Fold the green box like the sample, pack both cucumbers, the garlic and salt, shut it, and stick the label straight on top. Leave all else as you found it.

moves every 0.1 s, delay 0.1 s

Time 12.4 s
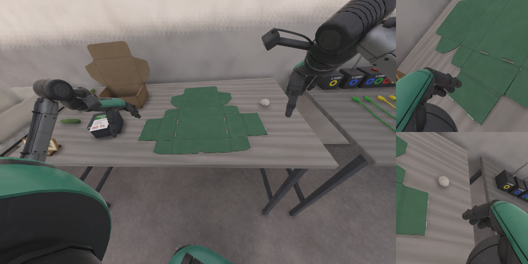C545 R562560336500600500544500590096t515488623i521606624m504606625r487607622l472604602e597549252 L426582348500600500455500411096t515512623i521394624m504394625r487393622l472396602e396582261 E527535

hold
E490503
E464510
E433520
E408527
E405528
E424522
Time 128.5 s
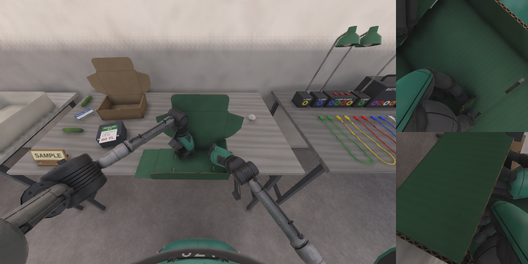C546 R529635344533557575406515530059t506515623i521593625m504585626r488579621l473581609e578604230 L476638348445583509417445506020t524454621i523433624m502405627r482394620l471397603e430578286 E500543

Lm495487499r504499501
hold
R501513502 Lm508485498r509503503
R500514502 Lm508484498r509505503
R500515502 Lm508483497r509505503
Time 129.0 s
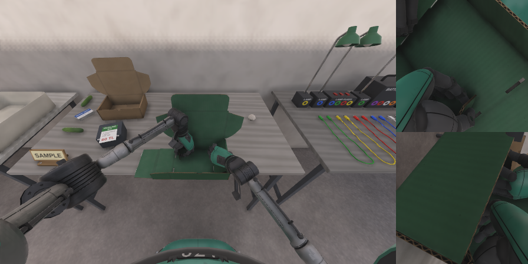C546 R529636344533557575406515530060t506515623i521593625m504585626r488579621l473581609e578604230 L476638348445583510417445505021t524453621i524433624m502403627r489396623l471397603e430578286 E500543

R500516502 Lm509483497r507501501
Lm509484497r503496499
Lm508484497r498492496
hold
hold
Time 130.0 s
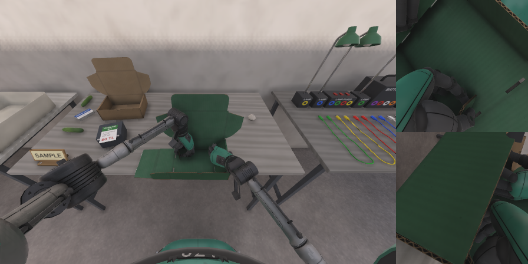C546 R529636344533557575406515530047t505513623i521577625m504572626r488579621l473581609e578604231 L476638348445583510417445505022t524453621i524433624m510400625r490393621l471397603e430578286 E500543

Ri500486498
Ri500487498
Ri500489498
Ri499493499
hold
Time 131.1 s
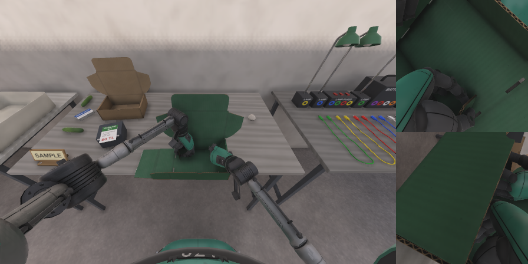C546 R529636344533557575406515530030t504511623i522559623m504553621r488579621l473581609e578604231 L476638348445583510417445505022t524453621i524433624m510400625r490393621l471397603e430578286 E500543

Ri499493498m501487492
Rm500487491
hold
hold
R504515501502505500500
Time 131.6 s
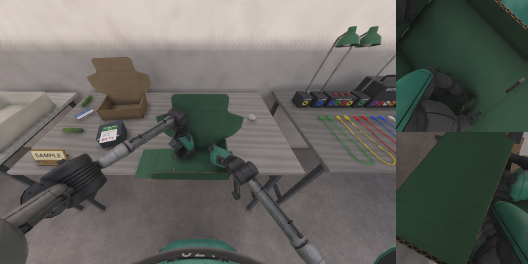C546 R528636344532557576405515529028t504510623i521555622m506550618r488579621l473581609e579604231 L476638348445583510417445505022t524453621i524433624m510400625r490393621l471397603e430578286 E500543

R506514502502508500500
R508514502502509500500i500497499m499493497
R509514502502510500500i500495498m499489495
R510513502502510499500i500494498m500490496 Lm492492501r496501501
R510513502502510499500e481503488 Lm491491500r494502501
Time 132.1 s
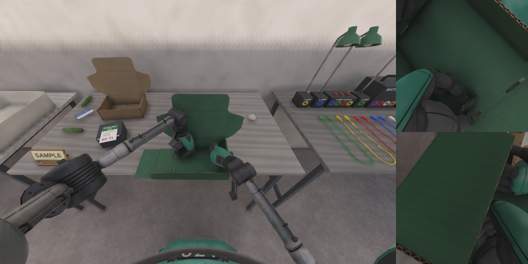C546 R530636344538557573408514538027t503510622i522554622m505551619r488579621l473581609e573605228 L477638348445583509417445506022t524453621i523433624m509399625r490393621l471397603e431578286 E500543

Ri499494498e486502490 Lm491490499r492502502
Lm491487498r492502502
R508513502502506498500 Lm490486497r495500501
Lm491484497r498498500
hold
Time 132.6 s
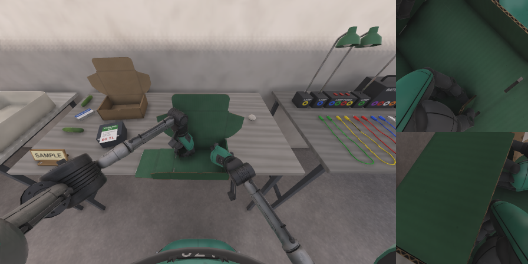C546 R530636344540558571409514540027t503511622i522554622m503551619r488579621l473581609e572606228 L477638348446583510417445507022t523453621i523433624m501398624r483395623l471397603e431578286 E500543

hold
Rt510517503
Rt510516503 Lm508496502r508496497
Lr509494495
R507513503t510515502m502489495 Lm508497502r509494495
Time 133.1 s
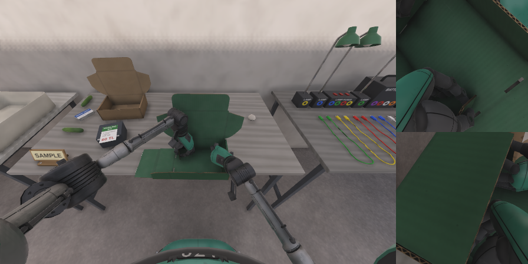C546 R530636344540558572409514539027t502512624i522555623m503553619r488579621l473581609e573606228 L477638348446583510417445506022t524453621i523433624m502400625r489392621l471397603e431578286 E500543

Lm509493501r502498499
Rm503489494 Lm509489499r498502502
Lm507486498r494505504
Lm495489499
Lm491485498r492507504
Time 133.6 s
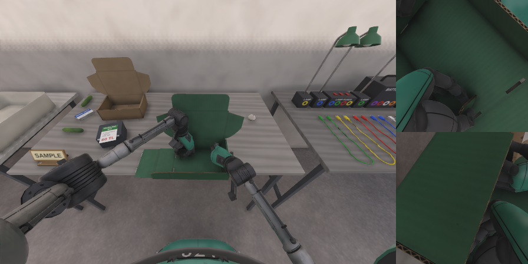C546 R530636344540557572409514539027t502512624i522555623m502553620r487580621l473581609e573606228 L477638348445583510417445506022t524453621i523433624m508400625r488393622l471397603e431578286 E500543

Lm491484497r494505502
Lm491484497
Lm490484497r500499499
Lm490485497r505495497
R506513503501505499500
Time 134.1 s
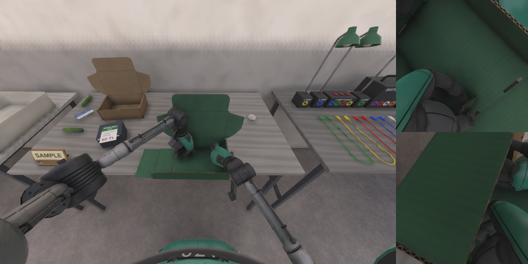C546 R531636344540557572409514540027t502512624i522555623m502553620r487580621l473581609e573606228 L476638348445583509417445507022t523453621i523433624m503399624r485396623l471397603e431578286 E500543

R506512503500504500500
R506510503499503500500 Lm504497502r503497500
R506509503498502500500 Lm507498502r503496500
R506508503498502500500 Lm508499502r502497500
R506508502498502501500 Lm508496501r500493499
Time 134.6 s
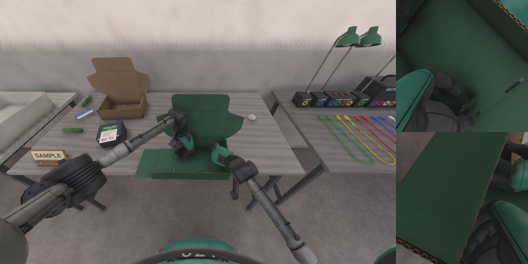C546 R531636344536561571408513536025t506515625i522555623m502553620r487580621l473581609e576605229 L477638348445583510417445506021t524453621i523433624m506401625r489396623l471397603e431578286 E500543

R506507502498502501500t507513501m503489495 Lm506492500r498491497
R506506503498501500500t506514501 Lm502488499r496489496
R505506503498501500500t505514501m503489494
R505506503497500501500t504515500m503488493 Lm491488499r497498499
R505505503497500501500t503516500m502487492 Lm491486498r497498499
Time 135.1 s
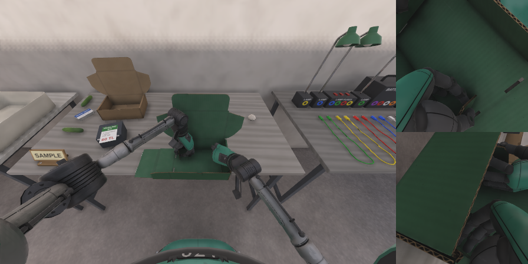C546 R531635344533564569406512533023t508517626i522555623m502554620r488579621l473581609e579604231 L476638348445583510417445506022t523453621i523433624m508400625r488393621l471397603e430578286 E500543

R505504503497500501500t503516500m503487491 Lm491484497r497498499
R504504503497500500500 Lm490484497
Lm490484497r499498500
R504505504499502499500 Lm491484497r500499501
hold
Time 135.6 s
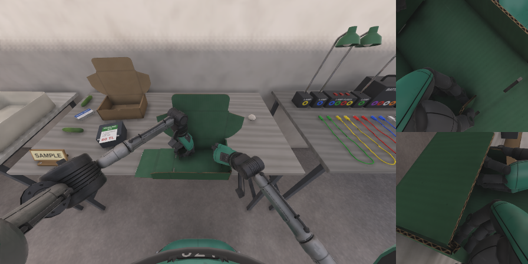C546 R531635343530566569405511530021t509518627i522554623m502553619r487579621l473581609e581603232 L476638348445583510417445507022t523453621i523433624m500399624r487393621l471397603e430578286 E500543

hold
R504505504496500500500 Lm508494501r501500500
R504505505493497502500 Lm508493501r502500500
R505505505491496503500 Lm509492500
R505505505491496503500 Lm509489499
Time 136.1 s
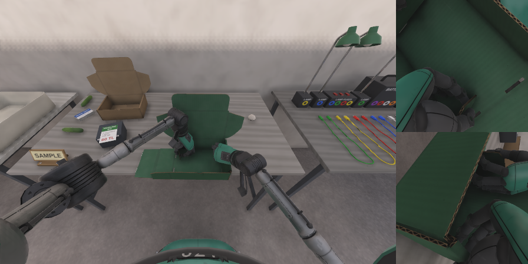C546 R531635343524571566404510525017t511520627i521553623m502552617r487579621l473581609e584602236 L477638348445583510417445506022t524453621i523433624m504400625r489394622l471397603e430578286 E500543

R505505505491496503500 Lm509487498r500498499
R505506505491496503500 Lm507484497r498497498
R506507505489494502500t500513499m502492500
R506508505488492502500t500514499m502492500 Lm493491500r498500500
R506508506487491503500t500514499i500495498 Lm491491500r500501501
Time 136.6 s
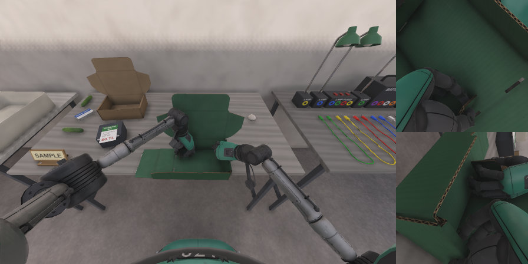C546 R531635344513581557401507512011t512525627i521551622m503550619r487579621l473581609e590598244 L477638348445583509417445506022t524453621i523433624m508399624r487392620l471397603e431578286 E500543

R506509507487491504500t500515498m502491498
R506510507486490503500t500515498m502490496 Lm491489499r502502502
R505510507487490503500t500516498m502488493 Lm491487498r503503502
R505510506491494502500 Lm494485497r504504503
hold
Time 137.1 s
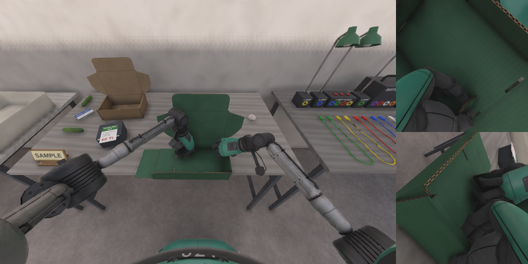C546 R531636344499591542400501495009t513525628i522550621m505548619r488579621l473581609e591595253 L477638348446583510417445506022t523453621i523433624m499398625r487393622l471397603e431578286 E500543

hold
Lm507495501r500500498
Lm509495501r500495496
R506509504497499500500t503537491i499504502m499507505r500495500l500496500 Lr500494496
R508509504495497503500t505551482i498497499m499504503r500489500l500490500 Lm509494501r500499499
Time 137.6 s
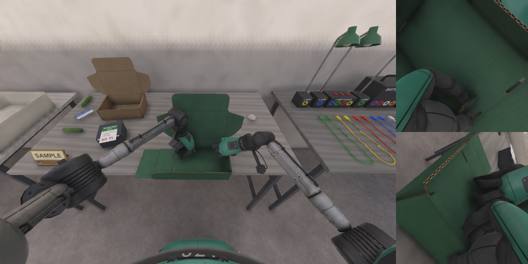C546 R531636344499591541400501494009t513527628i522552622m505550620r488578621l473580609e591595254 L477638348446583510417445505022t524453621i524433624m503399625r487390620l471397603e431578286 E500543

R508508503494496505500t507560473i498488495m500498500r500484500l500486500 Lm509492500r500504502
R506506502494496506500r500483500l500484500 Lm508489499r500507504
R504505502494496506500t508550475i499481492m501490496r500485500l500484500
R504505502494496506500t508547476i499479491m500488495r500491500 Lm492488498r500503502
R504504502495496505500i500478490m500487494r501495498 Lm491485497r500501500
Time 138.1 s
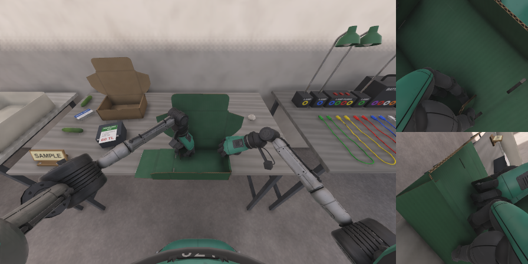C546 R534636344486594532401489487005t512539626i518560625m504558625r487557623l472557610e591593256 L477638348445583509417445506022t524453621i523433624m507399625r487395623l471397603e430578286 E500543

R504504502496497504500r501493497l501497499 Lm491484497r500498499
R504504502497498503500 Lm490485497r501497498
Rr501495498l500498499 Lm490487497r501495497
Lm491488498r501494496
hold
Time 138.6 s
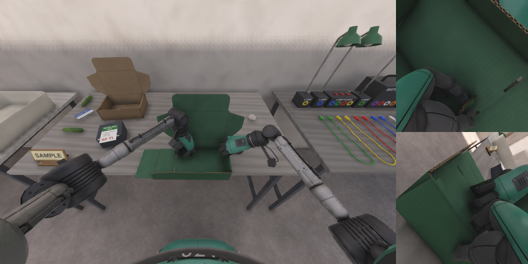C546 R535636344482594529402486485005t512539626i516560625m503558624r488557622l472557609e590593258 L477638348445583509417445507023t524453621i523433624m501397623r488392620l471397603e431578286 E500543

hold
R502509501501500500500t504525491i503487495m501493497r500497499l500499500
R501514500504500501500t500499500i500499500m500499500r500499500l500499500
R500518499505499501500i499501500m500501500r500501500l500501500
R500522499504499501500t500499500i499501500m500501500r500502500l500502500 Lm508500503r501503503
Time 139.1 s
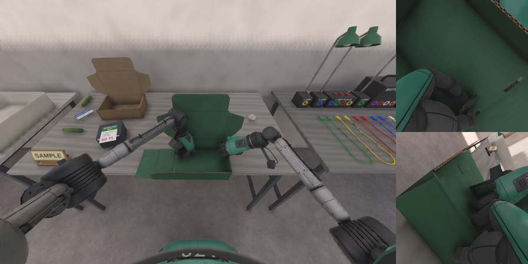C546 R534639344481592534402486483010t511536626i516562625m503560625r488558622l471557610e590594256 L477638348445583510417445506023t524453621i523433624m498396623r487390619l471397603e431578286 E500543

R500519500503499501500t501500500i499501500m500501500r500502500 Lm508503504r501505504
R500515500502500501500t501500499i499501499m500502499r500503500l500503500 Lm508505504r501506504
R500512500501500500500t501500499i499501499l500503500 Lm508501503r500506504
R500510501m500501499 Lm507494501r499506503
Rm500499500 Lm503485498r498506502
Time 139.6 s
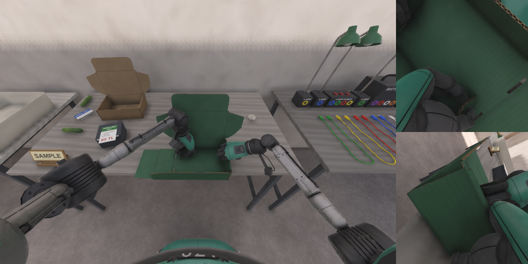C546 R534644344480590538403486483015t511534626i515565625m503564624r488562622l472561610e589595254 L477638348446584510417445506020t524453621i523433624m509403628r489394623l471397603e430578286 E500543

Rt504509498i503500500m501501501r500499499l501501500
Rt504515496i506498500m501500500 Lm491487497r500495497
Rt504521493i505494498m501498499 Lm491486497
Rt504523492i502491498m501496499r500499500 Lm491484497
Lm490484497r500497499
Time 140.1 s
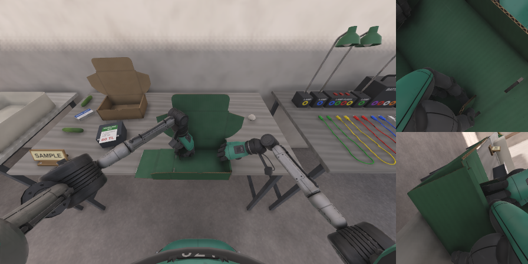C546 R534644344481591537402486483011t513537625i521563624m504562624r488561621l473562610e589595254 L477638348445583509417445507022t524453621i523433624m505400625r487395622l471397603e430578286 E500543

Lm490484497r501496499
Rt505522492 Lm491484496r501495499
R500506500500499500500t506533485i500488496m500496498
R501504501498498500500t508541478i500483493m500493497 Lm505494501r500499500
R501501501497498500500 Lm508496502r501498500
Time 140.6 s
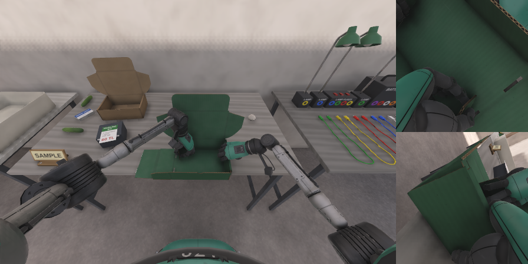C546 R535644344482592535402487483005t513540625i521560624m505559623r488560622l473562610e589595255 L477638348445583510417445506022t524453621i523433624m501399624r488394622l471397603e430578286 E500543

R501499501497498500500t508540478i499484494m500494498r500499500l500499500 Lm508497502r500497499
R501497501497498501500i499484494m500494498 Lm509494501r500496498
R501495501497498501500m500494497 Lm509490499r499494497
R501495501t509538479i500483493m500493497 Lm506486498r498493497
hold
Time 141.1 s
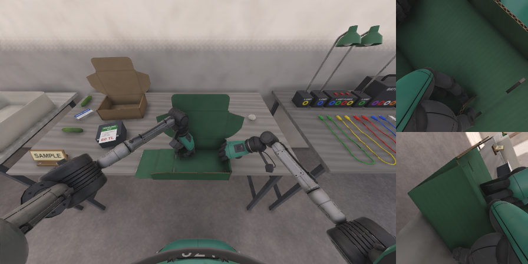C546 R535644343483593532402488482004t513542624i520561624m504560624r488560622l473561610e589594256 L477638348445583509417445506022t525453621i524433624m508400625r487391620l471397603e430578285 E500543

R501495501499499502500
hold
R500496501
hold
Lm491491500r501505503
R499497501500499502500 Lm491489499r502506504
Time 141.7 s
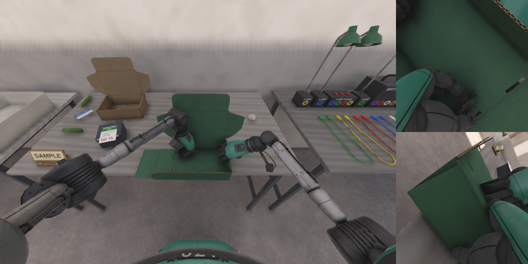C546 R535643343483593532402488482004t514542625i521561624m504560624r488560622l473561610e589594256 L477638348445583509417445506022t524453621i524433624m509400625r487391620l471397603e430578286 E500543

R498500500502500502500 Lm491487498r502506504
R498503499503500502500 Lm490485497r502508504
R498505498504500502500 Lm492484496
R498508498504500502500 Lm495484496r501508501
R498510498504499502500 Lm505497502r499496497
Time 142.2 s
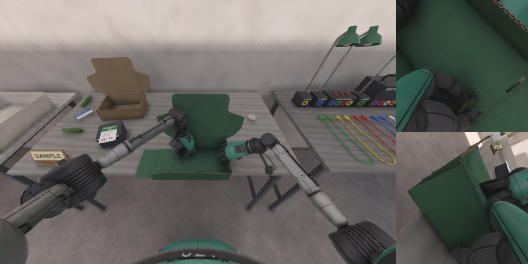C546 R535644344482591537402487484004t515541625i521561624m504560624r488560622l473561610e589595254 L477638348446583509417445507024t524453621i524433624m500396623r488400624l471397603e430578286 E500543

R498513498505499502500 Lm508501503
R498514498 Lm508503504
R499515497t505539477i499485494m500494497 Lm508501503
Lm507496501
Lm504488499r500499500
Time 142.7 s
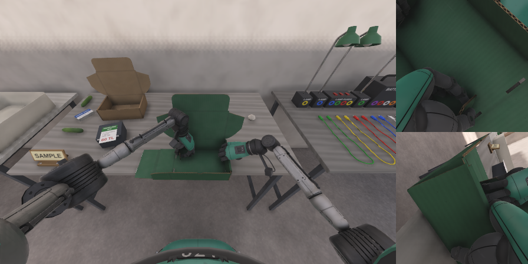C546 R535644344481590539402486484004t515541625i521561624m504560624r488560622l473561610e589595253 L477638348445583509417445506020t524453621i524433624m508403627r487393621l471397603e431578286 E500543

R498515498
hold
Lm493488498
Lm491485497r501501500
R500515499 Lm491483497
R501515500 Lm490484497r502502501
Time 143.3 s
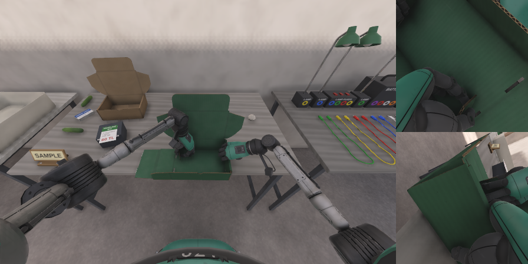C546 R535644344481590538402486484004t515541625i521561624m504560624r488560622l473561610e589595254 L477638348445583510417445506022t524453621i523433624m504400626r487393621l471397603e430578286 E500543

R502515501 Lm490484497r502502501
R503515501 Lm491484496r501500500
hold
hold
Lm507495501r498499500
Rt505538478r500495498 Lm508496502r498498500
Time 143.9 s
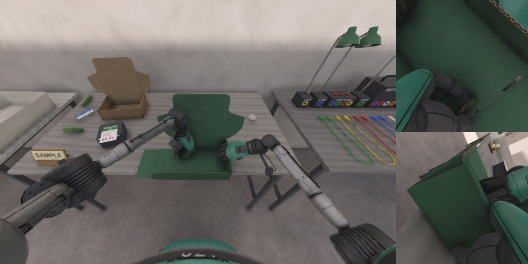C546 R536644345482590539402487484004t515542624i521561624m504560624r488560622l473561610e590595254 L477638348445583509417445507023t524453621i523433624m500398624r488394622l471397603e431578287 E500543

Lm508497502r498497500
Lm509495501r499496499
Lm508491500
Rt499508496 Lm505487498r500494498
Rt497485500
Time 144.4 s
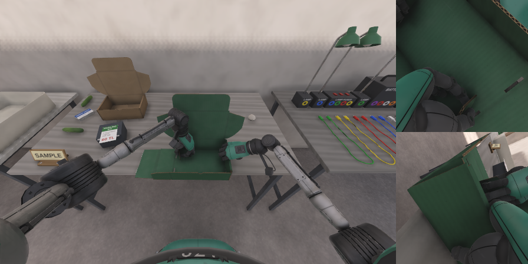C546 R536644344482590538402487484004t515542624i521561624m504560624r487559621l473561610e590595254 L477638348445583509417445506021t524453621i524433624m508400626r487394622l471397603e431578286 E500543

Rt498487499 Lm491488499r501499499
Rt498485499r501497499 Lm491486498
R505515501t497485500 Lm491484497
Rt498494501 Lm491484497r501500500
Rt498500501 Lm490484496
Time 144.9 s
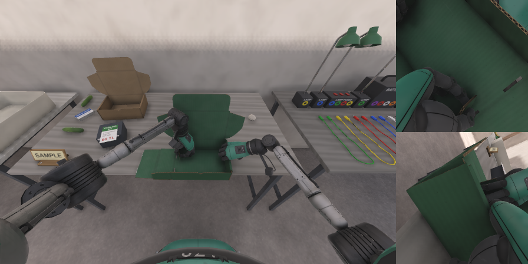C546 R535644344478590538403484482021t512521624i520557623m504557622r488556620l473561610e589595254 L477638348445583509417445507022t524453621i523433624m505399625r488393621l471397603e431578286 E500543

Lm490484496r501501501
hold
Lm505496502r500501501
Lm508498502
Lm508499502
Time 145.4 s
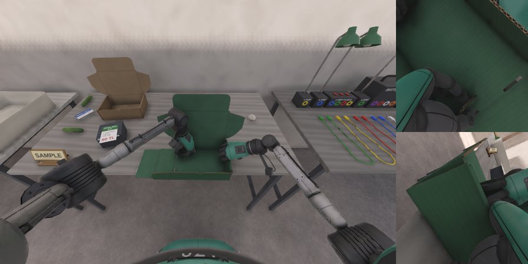C546 R535644344478590538403484482018t510524625i520557623m504557622r488556620l473561610e589595254 L477638348446583510417445507022t524453621i524433624m501398624r488394622l471397603e431578286 E500543

Lm509496501r499499500
Rt501500500i500490496 Lm507492500r499497499
R505515501i500496498m500499499 Lm504488499r498496498
R504515501t500499500i500501500m500501500r500501500
R502515501l500501500 Lm494490499r500499500
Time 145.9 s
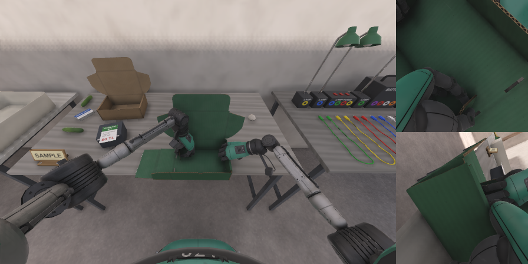C546 R534644345478590539403484482019t511524625i521558623m504557622r488556620l473561610e589595254 L477638348445583509417445506021t524453621i524433624m508401626r487393621l471397603e431578286 E500543

R501516500t499498500i500501500m500502500r500502500l500503500 Lm491486498
R500516500t500497500i500502500m500502500r500503500l500504500 Lm491484497r502501501
R500517500t500495499i500505500m500505500r500506500l500506500 Lm490484497r503501501
Rt502499500i500508501m500508502r500511501l500509500 Lm491484496r504502501
Rt503502500i500510502m500508502r500510501 Lr505502501
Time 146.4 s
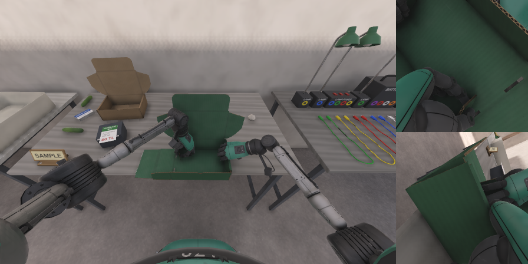C546 R534644345478589540403484482028t511520624i521563623m504562623r488561620l473567610e588596254 L477638348445583510417445506022t524453621i523433625m502399625r487393622l471397603e430578286 E500543

Rt503504500i500509502m500506502
Rt502503500i500507501
Rt502502500m500502501
Rr500501500
hold
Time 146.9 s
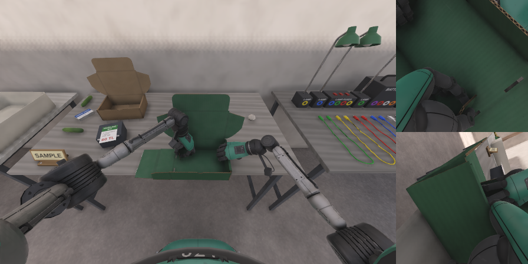C546 R534644345478589540403484482033t515524625i521574626m504570625r488570621l473573610e588596254 L477638348445583510417445506023t524453621i524433625m500398624r488394622l471397603e430578286 E500543

R501515500i500499500
R501511500i500498500
R501506500i500497500
R500501500
R500496500i500498500
R500493500i500498500
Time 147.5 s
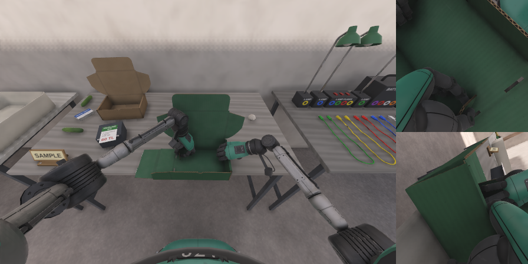C546 R534643344479589540403486482032t515524625i521571626m504570625r488570621l473573610e589595253 L477638348445583510417445506023t524453621i524433624m500398624r488394622l471397603e430578286 E500543

R501492500
R501496501
hold
hold
hold
R500483499494501496500 L496511498
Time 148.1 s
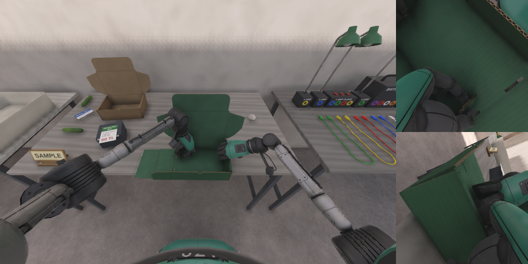C546 R534640344480589541403486482031t515524625i521570626m504570625r488570621l473573610e590595253 L477638348445583510417445506023t524453621i524433624m500398624r488394622l471397603e430578286 E500543

R500464496489503492500 L497510498
R499454487487505491500 L497508499
R498462478488506492500
R499477483493504495500 L497507498
hold
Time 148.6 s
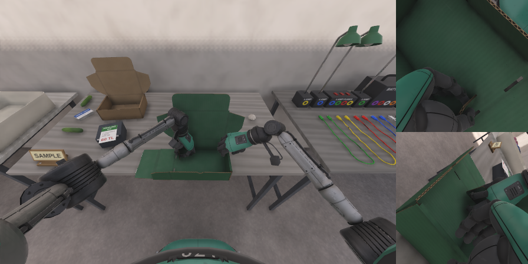C546 R534624336493596527401496490031t515524625i521570626m504570625r488570621l473573610e596590255 L477638347445583509417444507023t524453621i524433625m500397624r488393622l471397603e430578286 E500543

R500500501 L498508499
R500501501499500500500 Lm509499503r499500499
Lm508501503
Lm508502503
Lm509498502
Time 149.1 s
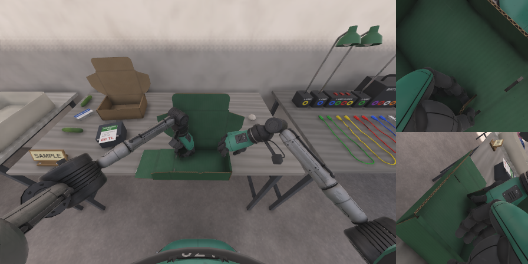C546 R534623336494597525400497491031t515524625i521570626m504570625r488570621l473573610e596590255 L477638347445583509417444506022t524453621i524433625m504400626r487393621l471397603e430578286 E500543

Lm507492500
Lm503485498e513505500
L497508498e518512495
L498508498e523516492
Lm491488496e524515491
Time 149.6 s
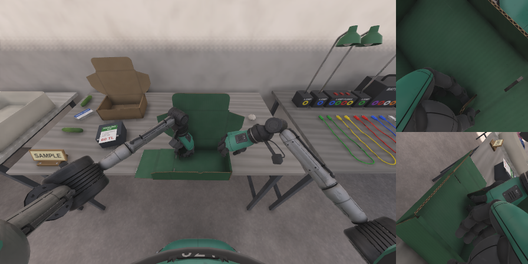C546 R534623336494597525400497491031t515524625i521570626m504570625r488570621l473573610e596590255 L476638347445583509417444506022t524453621i524432625m508400627r487393621l471397603e433582283 E500543

Lm491487496e525513492
Lm491485497e522509494
Lm490484496
Lm492484496
Lm494484496
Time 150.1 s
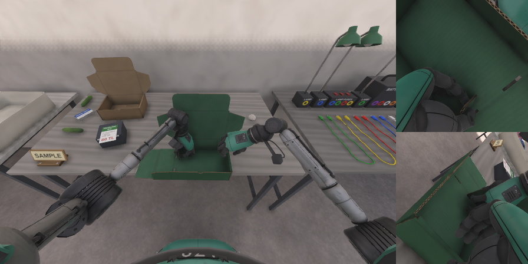C546 R534623336494597525400497491031t515524625i521570626m504570625r488570621l473573610e596590255 L476638347444583509418444507023t524453621i523432625m501398624r487393621l471397603e439587280 E500543

hold
hold
R482495503496502500500t500497500i500503500m500503500r500503500l500503500 L500503498t498481491i498518494m502498501
R463490506492505499500t500492500i500508500m500509500r500509500l500508500 L500497498t499494498i500505499m501499501e501494507
R453491508488508499500t500490500i500510500m500510500r500510500l500510500 L498487496t500501500i500499500m500499500r500499500e493490510
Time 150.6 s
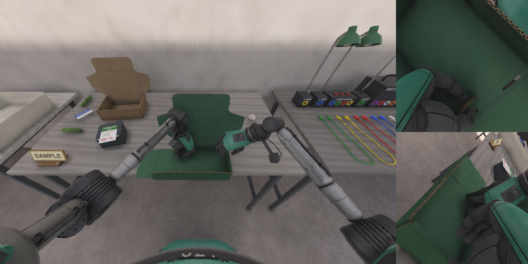C546 R527621336495598521400497494038t515521625i521573626m504573625r488574621l473576610e591591259 L476637347444582508418443507024t524453621i523432625m500397624r487393621l471397603e438586279 E500543

R457499508486509498500 L495476492499500506500t500502500e484487510
R462512506486509499500 L493469483500498501500t500502500i500498500m499498499e478493501
R469525505488508499500 L491467476501494496500t500503500i500497500m499497499
R482540502493505500500 L490476472501490491500t498511502i500491500m500496500
R493548501498502500500 L489486472502488487500t495527503i499485500m502498501r501501500l500499500
